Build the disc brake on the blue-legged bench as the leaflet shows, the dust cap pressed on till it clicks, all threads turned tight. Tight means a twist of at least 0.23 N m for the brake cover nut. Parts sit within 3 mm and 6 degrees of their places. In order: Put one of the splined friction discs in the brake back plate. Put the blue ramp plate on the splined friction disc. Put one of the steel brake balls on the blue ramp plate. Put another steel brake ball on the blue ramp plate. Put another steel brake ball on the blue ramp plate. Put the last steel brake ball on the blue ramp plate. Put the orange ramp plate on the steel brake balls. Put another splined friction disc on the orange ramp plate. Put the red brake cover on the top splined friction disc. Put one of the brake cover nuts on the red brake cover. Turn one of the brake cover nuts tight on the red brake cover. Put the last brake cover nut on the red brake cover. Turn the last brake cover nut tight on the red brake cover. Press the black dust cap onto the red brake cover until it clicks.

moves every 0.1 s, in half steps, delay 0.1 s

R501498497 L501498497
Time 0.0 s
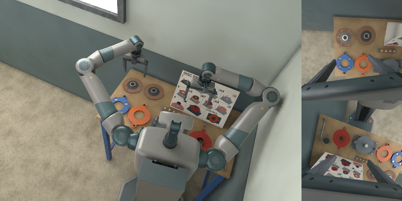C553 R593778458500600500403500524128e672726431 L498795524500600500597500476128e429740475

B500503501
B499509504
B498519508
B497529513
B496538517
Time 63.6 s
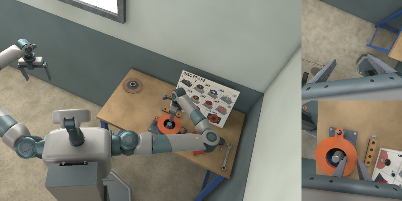C553 R567841466500600499540501592040e601774389 L343795500500600500600500508128e293739432

hold
R498500497
R498508497
R498512497
R496518497500500500510
R496510497500500500508
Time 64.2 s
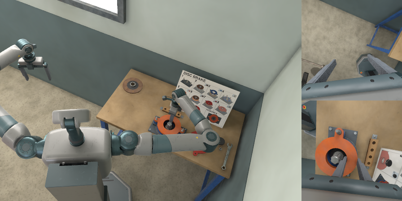C553 R567844466500600499541501591041e601774389 L343795500500600500600500508128e293739432

R498506497
hold
hold
hold
hold
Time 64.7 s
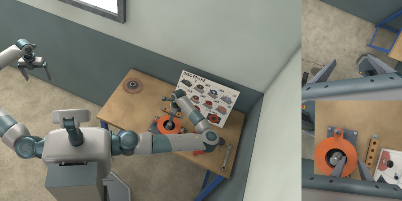C553 R567845466500600499540501591048e601774389 L343795500500600500600500508128e293739432

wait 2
R498474497
R495452503
R475436525
R450438555502500499504
R426454582
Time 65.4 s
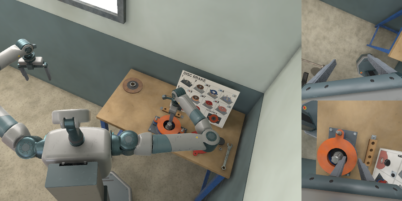C553 R565838468500600499541501591048e601773394 L343795500500600500600500508128e293739432

R412470601e471468637 Le502502503
R403484609
R401488614500500500503
R400492613
R400494613503502501500
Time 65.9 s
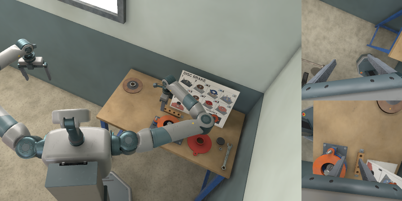C553 R548834489501600499541501591055e593767422 L343795501500600500600500508128e293740432

R400498613e428474634
R399498615503502501504
R399498615
R399498615
R398498614
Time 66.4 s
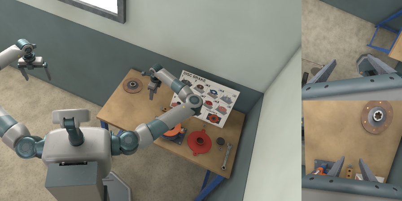C553 R530834510500600499542501591059e582764443 L343795500500600500600500508128e293740432

R400498613503500501504
R400498613
R401498614
R401498614e370500595
R404502611502500499503e363502587
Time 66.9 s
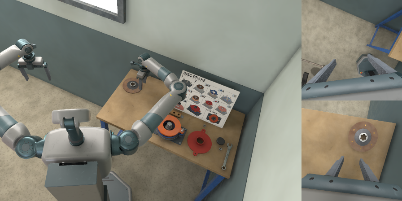C553 R511833533500600499542501591063e561763465 L343795500500600500600500508128e293740432

R417512594
R435524573
R462540544
R484548520504500500500
R497538506
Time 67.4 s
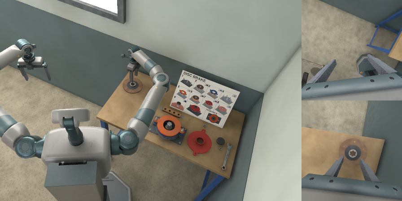C553 R495837551500600498542501591066e539764478 L343796500500600500600500508128e293739432

hold
hold
hold
hold
hold
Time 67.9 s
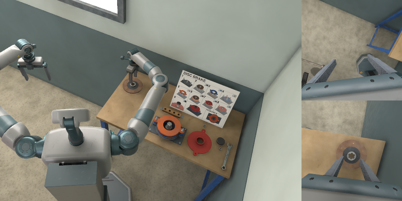C553 R494842552500600500542500591066e538767479 L343795500500600500600500508128e293739432

hold
hold
hold
R503498496
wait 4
R502516499
R502536499
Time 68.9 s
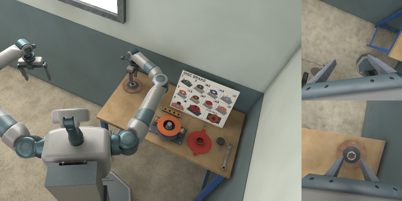C553 R495842552500600500542500591066e538767479 L343795500500600500600500508128e293739432

R502558499
R499570498
R499566498
R499554498
R501536497
